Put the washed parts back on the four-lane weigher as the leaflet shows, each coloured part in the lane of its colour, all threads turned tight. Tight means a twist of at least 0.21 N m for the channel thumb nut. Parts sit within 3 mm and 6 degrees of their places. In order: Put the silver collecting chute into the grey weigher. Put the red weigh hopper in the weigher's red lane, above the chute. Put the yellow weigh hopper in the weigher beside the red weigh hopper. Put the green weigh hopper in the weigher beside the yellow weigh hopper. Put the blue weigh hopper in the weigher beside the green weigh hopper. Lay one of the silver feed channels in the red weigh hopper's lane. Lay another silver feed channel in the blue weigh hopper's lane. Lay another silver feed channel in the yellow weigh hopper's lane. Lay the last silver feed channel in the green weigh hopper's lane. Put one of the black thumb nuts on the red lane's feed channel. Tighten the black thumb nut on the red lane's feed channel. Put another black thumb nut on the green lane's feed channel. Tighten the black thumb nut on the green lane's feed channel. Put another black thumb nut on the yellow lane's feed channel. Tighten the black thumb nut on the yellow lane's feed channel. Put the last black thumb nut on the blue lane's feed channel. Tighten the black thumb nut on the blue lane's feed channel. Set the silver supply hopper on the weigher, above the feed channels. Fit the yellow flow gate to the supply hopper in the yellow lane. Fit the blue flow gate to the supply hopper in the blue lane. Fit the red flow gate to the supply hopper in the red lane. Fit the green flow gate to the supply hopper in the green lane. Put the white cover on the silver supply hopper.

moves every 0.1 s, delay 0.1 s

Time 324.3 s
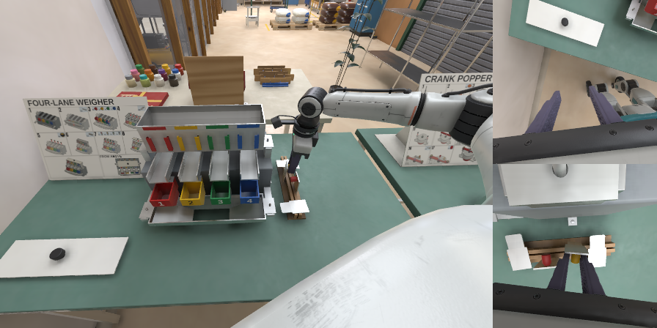C546 R542627365498600507518493598022e602543315 L398570247500600500589500546061e375524179 E473546

hold
R500500500500500500494
hold
hold
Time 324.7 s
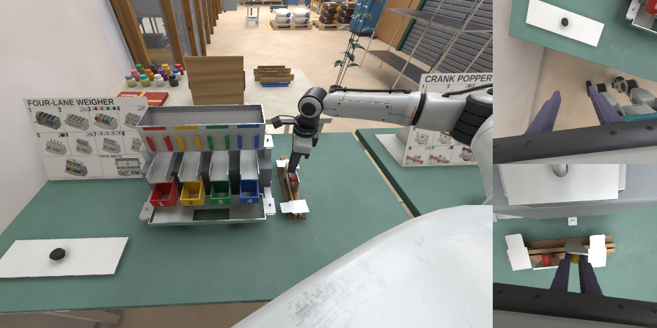C546 R542627365498600507518493598017e602543315 L398570247500600500589500546061e375524179 E473546

hold
R500492500
R500483501
R500472500
R499463500
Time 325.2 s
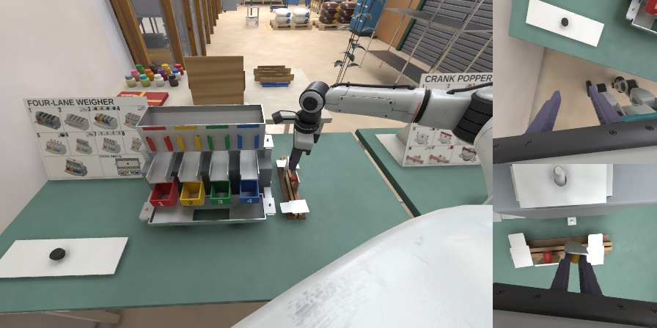C546 R542620365498600507518493598017e602541315 L398570247500600500589500546061e375524179 E473546

R499452500
R500443500
R500439499e498482501
R500439500e495480503
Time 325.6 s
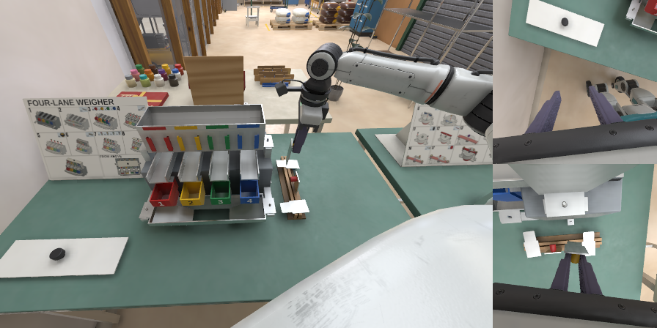C546 R541597365497600508518493598017e603535315 L398570247500600500589500546061e375524179 E473546

R500439500
R499439499500501500500
R492439498500504500500
R485442496499508499500e478475510
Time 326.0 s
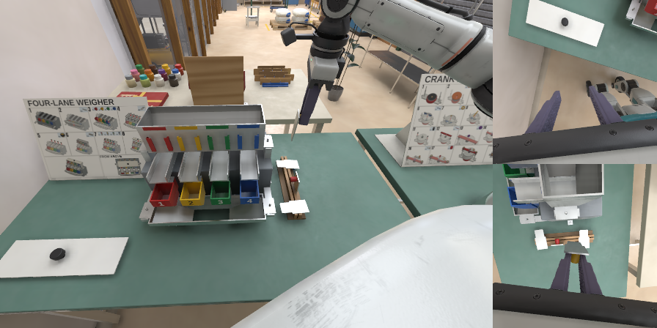C546 R540569364497600508520493598017e599527317 L398570247500600500589500546061e375524179 E473546

R472450491499513499500e473466509
R461458487499519500500e469458506
R453466484499523500500e465455502
R448472483499526500500e459461502
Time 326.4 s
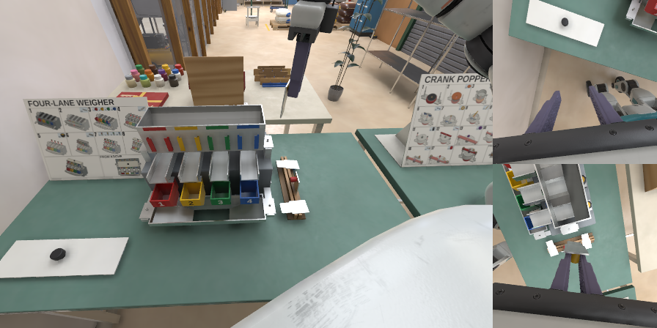C546 R525551359500600506545495589017e585510320 L398570247500600500589500546061e375524179 E473546

R445479482498527501500e456469501
R444485482498528501500e454472498
R443494482499528501500e454480498
R442503481499528501500e454489499
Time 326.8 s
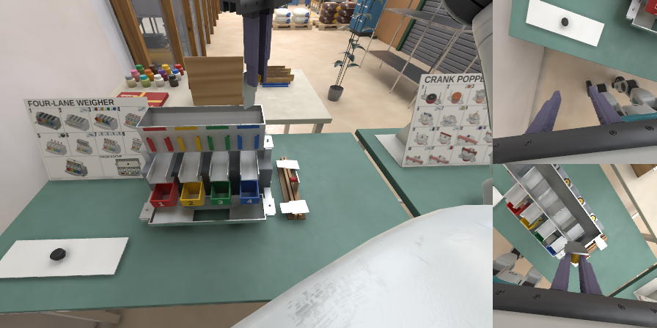C546 R500544351502600503578496563017e564498320 L398571247500600500589500546061e375524179 E473546

R443513481499528502500e456496499
R444519482499528502500e457501498
R447521483499527502500e458504497
R450521485499525502500e460506496
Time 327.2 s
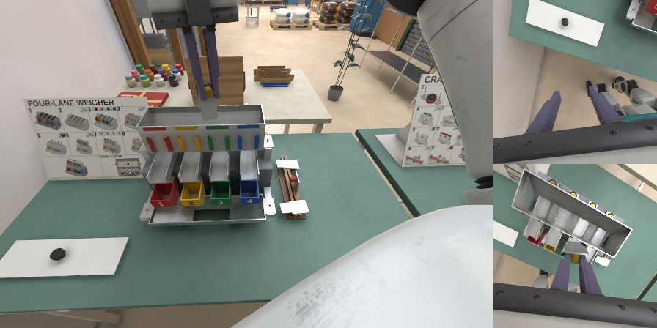C546 R476551343502600501597498526017e544498319 L398570247500600500589500546061e375524179 E473546

R460519492499520502500e466507496
R471516500499514501500
R485512508500507501500
R495508512
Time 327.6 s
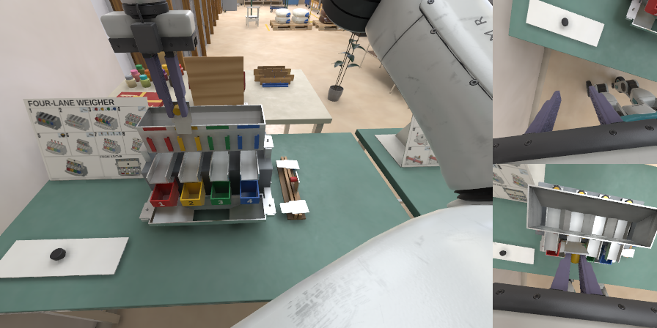C546 R462558342501600499600499504017e532501317 L398570247500600500589500546061e375524179 E473546

R500503508
hold
hold
R501501502500501496500
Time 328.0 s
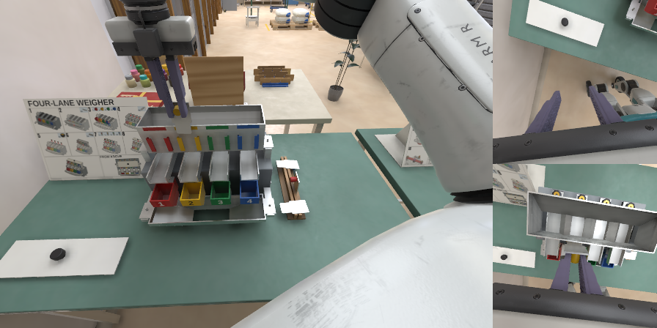C546 R462559344500600500600500504017e532502317 L398570247500600500589500546061e375524179 E473546

R501503503500502493500
R500504501500501495500
R500504500
R501505500
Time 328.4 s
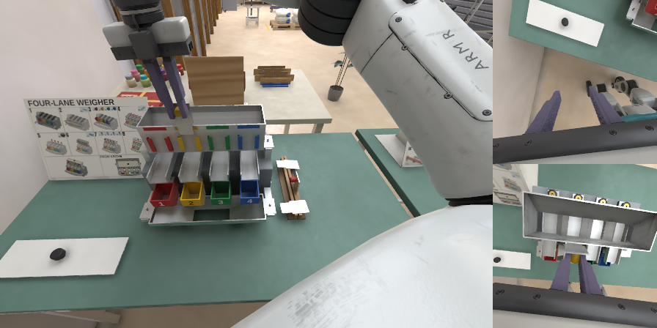C546 R463560345507600500600493503017e527503316 L398571247500600500589500546061e375524179 E473546

R501507501
R500510500
R500512500
R500513500
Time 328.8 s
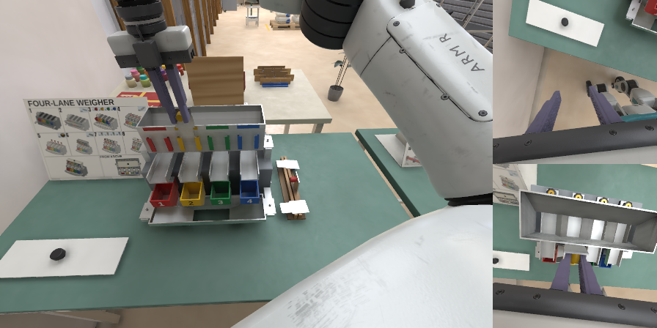C546 R463565345507600500600493503017e527505317 L398570247500600500589500546061e375525179 E473546

R500513500
R500511500
R500508500
R500507500
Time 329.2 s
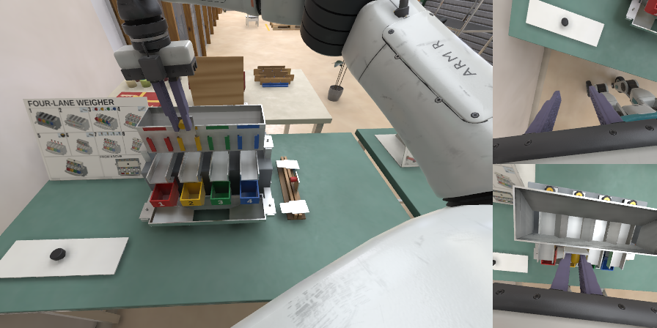C546 R463569345507600500600493503017e528507319 L398570247500600500589500546061e375525179 E473546

R500507500
R500508500
R500510500e501501501
R500512500e501501501
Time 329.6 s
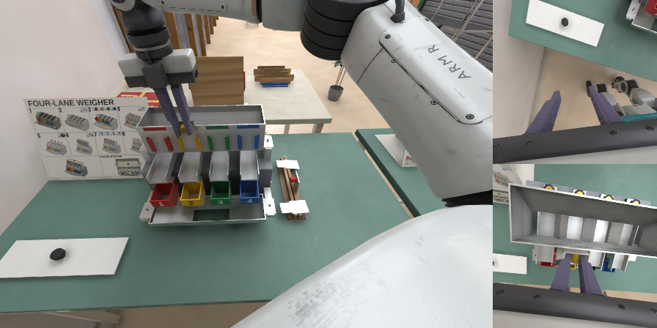C546 R463573345507600500600493503017e529508319 L398570247500600500589500546061e375524179 E473546

R500512500
R500512500
R500511500
R500508500
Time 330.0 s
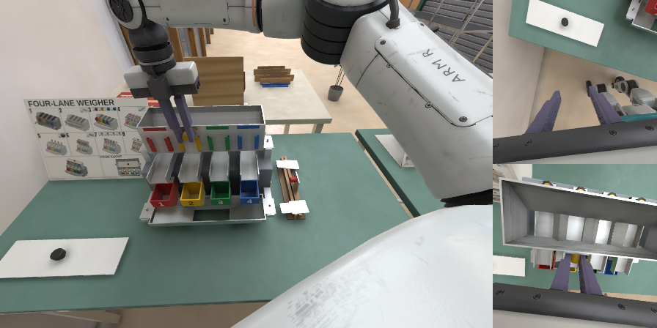C546 R463579345507600500600493503017e529510320 L398571247500600500589500546061e375525179 E473546

R500504500
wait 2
R500500500
hold
R500500500500500500511
hold
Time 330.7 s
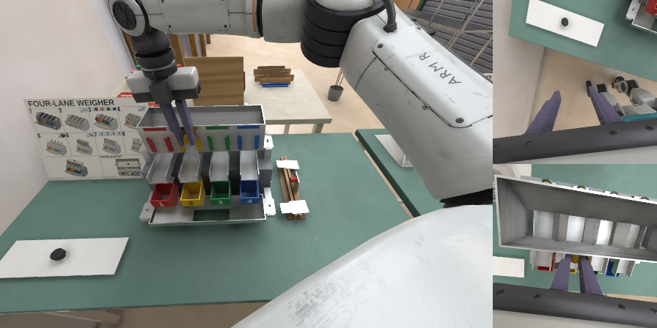C546 R463580345507600500600493503017e529511320 L398571247500600500589500546061e375525179 E473546

hold
hold
hold
hold
R500492500500500500532
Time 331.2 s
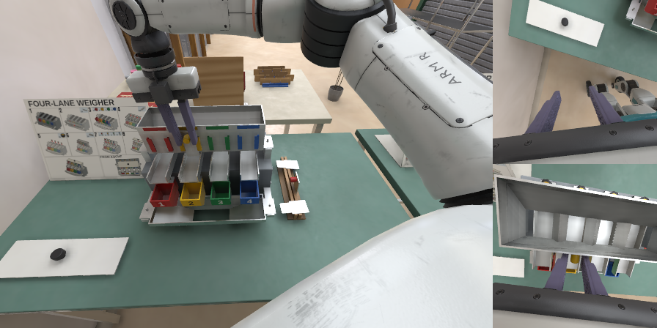C546 R463580345507600500600493502028e529511320 L398571247500600500589500546061e375525179 E473546

R500483500
R502472501500499500500
R507466503500496500500
R522467509500488501500e520483500
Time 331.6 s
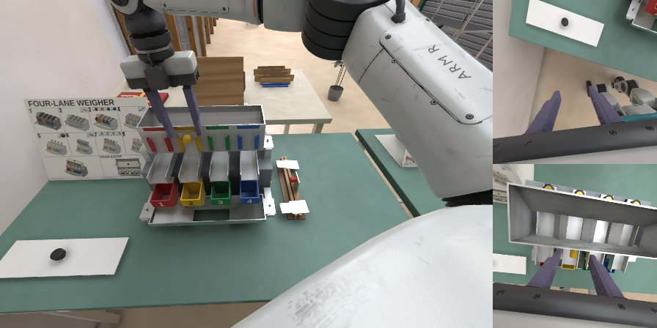C546 R464569346507600500600493505060e530507319 L398571247500600500589500546061e375525179 E473546

R539473517501480501500e539484505
R552483522501474501500e552492509
R556492523501471502500e557499509
R557497524501470502500e557504506
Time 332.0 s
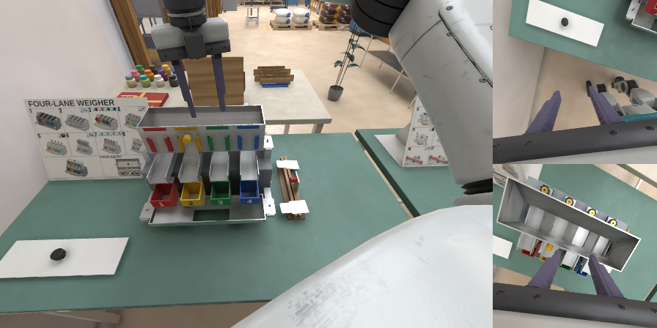C546 R484561354503600503591496541060e551503322 L398571247500600500589500546061e375525178 E473546

R557498524501470501500e554508503
R556501523501470501500e550511501
R556505523500470501500e548514497
R556509523500470501500e544516495
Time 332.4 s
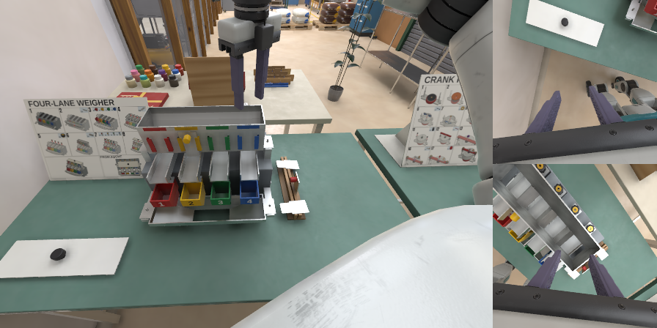C546 R509561364498600505564498577060e574507322 L398571247500600500589500546061e375525179 E473546

R556512522500470502500e540517494
R555514522500470502500e536518493
R554517522500471501500e530519493
R550525520500473501500e524518494
